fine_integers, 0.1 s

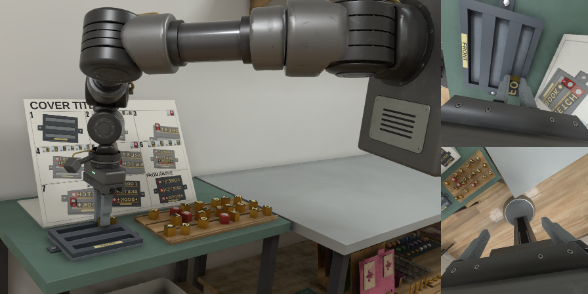R 317 8 451, 0 0 -100, 0 -100 0, 110. L 480 552 34, -1 0 -100, 95 31 -1, 20. Camera -509 710 430, 90 -39 -21, -37 -92 10
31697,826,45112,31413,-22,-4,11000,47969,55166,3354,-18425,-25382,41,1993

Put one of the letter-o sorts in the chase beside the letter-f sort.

31686,810,45111,31417,-29,0,11000,48045,54942,3203,-18465,-25380,59,0
